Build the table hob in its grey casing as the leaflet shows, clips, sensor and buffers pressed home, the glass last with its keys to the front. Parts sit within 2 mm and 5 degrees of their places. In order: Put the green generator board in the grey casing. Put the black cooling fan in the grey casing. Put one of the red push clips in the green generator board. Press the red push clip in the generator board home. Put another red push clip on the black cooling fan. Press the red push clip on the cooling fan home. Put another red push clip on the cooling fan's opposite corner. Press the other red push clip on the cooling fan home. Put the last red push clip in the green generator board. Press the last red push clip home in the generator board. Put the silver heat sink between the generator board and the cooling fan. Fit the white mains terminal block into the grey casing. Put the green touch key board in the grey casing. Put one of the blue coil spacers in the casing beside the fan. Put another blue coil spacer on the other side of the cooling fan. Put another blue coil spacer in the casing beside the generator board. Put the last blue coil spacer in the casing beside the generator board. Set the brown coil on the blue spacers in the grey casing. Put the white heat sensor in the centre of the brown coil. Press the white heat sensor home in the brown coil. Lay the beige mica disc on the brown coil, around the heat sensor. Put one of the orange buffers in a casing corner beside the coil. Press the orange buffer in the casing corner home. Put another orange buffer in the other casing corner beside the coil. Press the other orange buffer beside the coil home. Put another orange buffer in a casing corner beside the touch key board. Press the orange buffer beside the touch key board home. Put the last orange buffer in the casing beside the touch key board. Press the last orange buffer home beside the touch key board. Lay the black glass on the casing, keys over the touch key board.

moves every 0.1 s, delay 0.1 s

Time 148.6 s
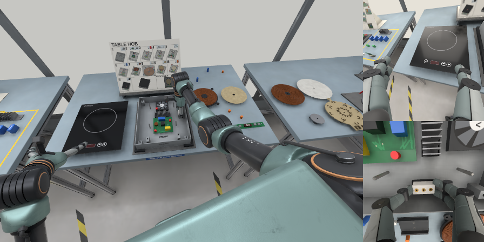C553 R500660390500600501487499599036t500473644i512526646m488527646e531600316 L391617308458559569591524534126t500575645i512426647m488426647e427629204 E478552

R501511499
R501513499
R502516499
R502517499
R502517499
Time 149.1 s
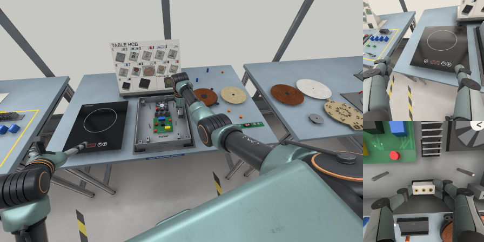C552 R500661391500600502487498599036t500473644i512526646m488526646e530599318 L391617309458559569591524534126t500575645i512426647m488426647e427629206 E478552

R502516499
R502512499
R502507499
R502503499
R502499499
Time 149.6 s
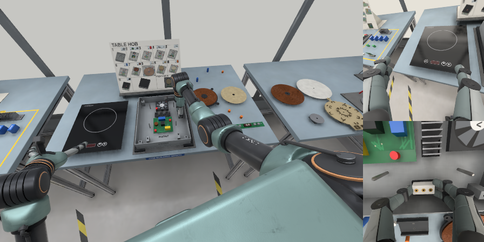C553 R500660390500600501487499599036t500473644i512526646m488526646e531600316 L391617309458559569591524534126t500575645i512426647m488426647e427629205 E478552

hold
R501499499
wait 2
Rt500531487i500475491m500476492
Rt500511497i500491498m500491498
Rt500499500i500501500m500501500
Rt500498500i500502500m500502500
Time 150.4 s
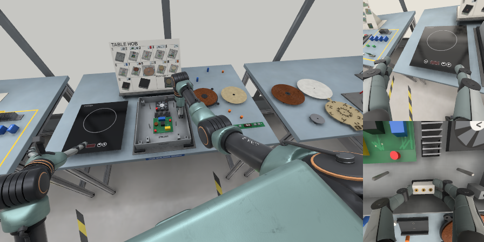C553 R500660390500600501487499599039t500471644i512527646m488527646e531600315 L391617308458559569591524534126t500575645i512426647m488426647e427629204 E478552

Rt500497500i500503500m500503500
Rt500497500i500503500m500504500
Rt500497500i500503500
Rt500499500m500502500
Rt500499500i500503500m500502500
Rt500498501
R501498498
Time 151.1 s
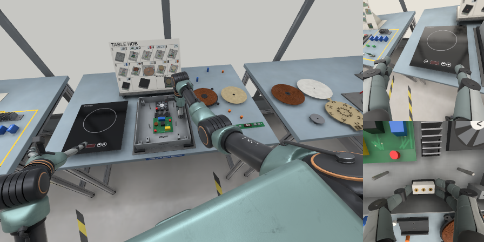C553 R500660389500600501487499599048t500467645i512532646m488532646e531600315 L391617308458559569591524534126t500575645i512426647m488426647e427629204 E478552

R501492499m500501501
R501487499499500500500i500501500
R501486499
R500487499
R500491498
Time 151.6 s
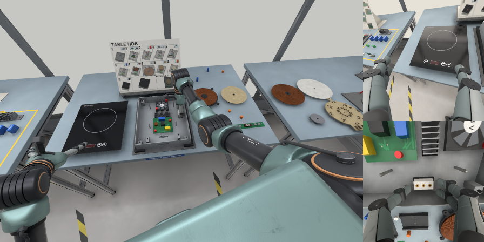C553 R501655389500600500487500599051t500465645i512533646m488534647e531599316 L391617308458559569591524534126t500575645i512426647m488426647e427629204 E478552

hold
hold
hold
R501488499t500508500i500492500m500491500
R504478499t500504500i500497500m500496500
R517476497t500517496i500487498m500486497
